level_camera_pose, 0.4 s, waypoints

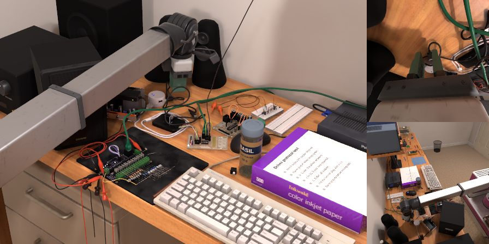R -12 859 1557, -7 100 4, 24 6 -97, 21. Camera 1661, 0 53 84, 100 -1 0
R497715639493600504524506403021

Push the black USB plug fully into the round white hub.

R497716639494600504524506403021
